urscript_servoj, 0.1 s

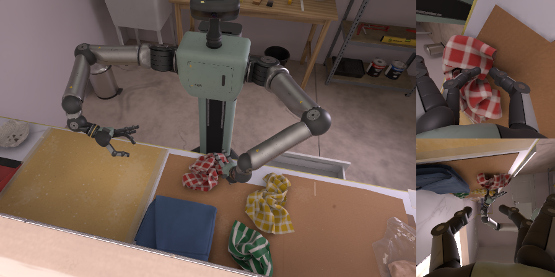R joints 112 85 -120 105 -51 54 -53, 446 -303 1038, 1 87 -50, -100 2 1, 49, tips 0 -34 145, 23 103 129, 0 33 146, -23 103 129. L joints 101 37 -126 106 -52 32 14, 390 131 878, -44 -31 -84, 69 48 -54, 14, tips 0 16 145, 23 -103 129, 0 -16 146, -23 -103 129. Torso joints 743. Base. Camera 1030 170 1979, -60 -12 -79, -20 98 1
servoj([1.9574, 1.4838, -2.1008, 1.8275, -0.8858, 0.9453, -0.9328]) # right
rq_move(155) # right
set_thumb([0.000, -0.034, 0.145]) # right
set_index([0.023, 0.103, 0.129]) # right
set_middle([0.000, 0.033, 0.146]) # right
set_ring([-0.023, 0.103, 0.129]) # right
servoj([1.7606, 0.6420, -2.2012, 1.8579, -0.8990, 0.5640, 0.2476]) # left
rq_move(226) # left
set_thumb([0.000, 0.016, 0.145]) # left
set_index([0.023, -0.103, 0.129]) # left
set_middle([0.000, -0.016, 0.146]) # left
set_ring([-0.023, -0.103, 0.129]) # left
set_torso([0.743])
set_base([0.000, 0.000, 0.0000])

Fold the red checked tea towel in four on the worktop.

set_index([0.023, 0.102, 0.130]) # right
set_ring([-0.023, 0.102, 0.130]) # right
servoj([1.7575, 0.6417, -2.2022, 1.8566, -0.8981, 0.5661, 0.2466]) # left
rq_move(241) # left
set_thumb([0.000, 0.012, 0.145]) # left
set_index([0.023, -0.103, 0.130]) # left
set_middle([0.000, -0.012, 0.146]) # left
set_ring([-0.023, -0.102, 0.129]) # left
set_base([0.000, 0.000, 0.0002])
